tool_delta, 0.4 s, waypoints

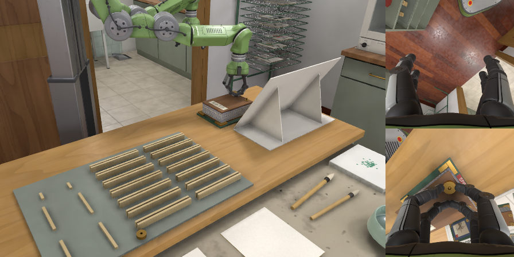R 197 570 1346, 0 100 0, 100 0 4, 17, tips 18 -16 145, 18 17 145, -18 5 141, -18 -5 141. L -3 482 1803, 0 100 -1, -96 0 29, 126, tips 19 74 147, 18 -74 147, -18 -74 147, -18 74 147. Base. Camera 651, 1 49 87, 100 -2 0

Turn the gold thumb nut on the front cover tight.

R499498500500501516486t500529484i500459475m500474482r500527482 L500500500500500500500t500499500i500500500m500501500r500500500 B500500500
